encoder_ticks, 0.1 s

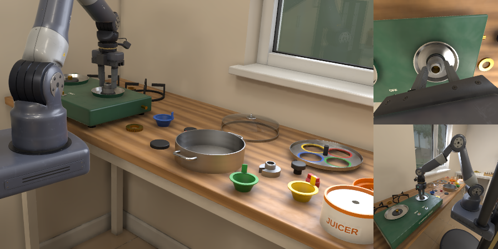R joints -34 34 87 0 59 14, 435 251 958, 0 0 -100, 34 -94 0, 43. Torso joints 508. Base. Camera -404 -1068 1350, 65 69 -33, 74 -67 5
1664,2436,3040,2049,2716,2202,43,508,0,0,2048

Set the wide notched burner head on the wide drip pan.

1664,2431,3037,2049,2724,2202,43,508,0,0,2048
